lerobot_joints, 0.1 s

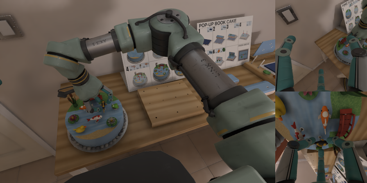R joints 101 4 -102 91 -121 114 -98, 471 2 125, 5 -25 -97, 82 -54 19, 36, tips 0 -26 147, 23 13 146, -23 13 147. L joints 41 85 -19 135 -114 57 -64, 464 295 309, 76 -46 -46, -36 -89 28, 142, tips 0 82 147, 71 -41 147, -71 -41 147. Torso joints 375. Base. Head -19 46. Camera 102 -23 550, 65 -22 -72, -32 -95 0
{"right_j1.pos": 101.2, "right_j2.pos": 3.6, "right_j3.pos": -102.1, "right_j4.pos": 90.9, "right_j5.pos": -120.6, "right_j6.pos": 113.6, "right_j7.pos": -97.7, "right_grip.pos": 26, "right_thumb_x.pos": 0.0, "right_thumb_y.pos": -26.1, "right_thumb_z.pos": 146.8, "right_index_x.pos": 22.5, "right_index_y.pos": 12.9, "right_index_z.pos": 146.3, "right_middle_x.pos": -22.7, "right_middle_y.pos": 13.2, "right_middle_z.pos": 146.9, "left_j1.pos": 40.7, "left_j2.pos": 85.1, "left_j3.pos": -18.5, "left_j4.pos": 134.8, "left_j5.pos": -113.6, "left_j6.pos": 57.5, "left_j7.pos": -63.8, "left_grip.pos": 100, "left_thumb_x.pos": 0.0, "left_thumb_y.pos": 82.0, "left_thumb_z.pos": 146.6, "left_index_x.pos": 71.1, "left_index_y.pos": -41.0, "left_index_z.pos": 146.5, "left_middle_x.pos": -71.1, "left_middle_y.pos": -41.0, "left_middle_z.pos": 146.5, "t1.pos": 375.0, "forward.pos": 0.0, "left.pos": 0.0, "turn_left.pos": 0.0, "pan.pos": -18.7, "tilt.pos": 46.1}

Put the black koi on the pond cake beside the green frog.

{"right_j1.pos": 103.1, "right_j2.pos": 5.4, "right_j3.pos": -100.3, "right_j4.pos": 93.2, "right_j5.pos": -120.2, "right_j6.pos": 113.7, "right_j7.pos": -95.9, "right_grip.pos": 26, "right_thumb_x.pos": 0.0, "right_thumb_y.pos": -25.6, "right_thumb_z.pos": 146.8, "right_index_x.pos": 23.2, "right_index_y.pos": 13.5, "right_index_z.pos": 146.3, "right_middle_x.pos": -22.5, "right_middle_y.pos": 13.3, "right_middle_z.pos": 146.9, "left_j1.pos": 40.8, "left_j2.pos": 85.1, "left_j3.pos": -18.5, "left_j4.pos": 134.9, "left_j5.pos": -113.7, "left_j6.pos": 57.6, "left_j7.pos": -63.7, "left_grip.pos": 100, "left_thumb_x.pos": 0.0, "left_thumb_y.pos": 82.0, "left_thumb_z.pos": 146.6, "left_index_x.pos": 71.1, "left_index_y.pos": -41.0, "left_index_z.pos": 146.5, "left_middle_x.pos": -71.1, "left_middle_y.pos": -41.0, "left_middle_z.pos": 146.5, "t1.pos": 375.0, "forward.pos": 0.0, "left.pos": 0.1, "turn_left.pos": 0.0, "pan.pos": -18.7, "tilt.pos": 46.1}
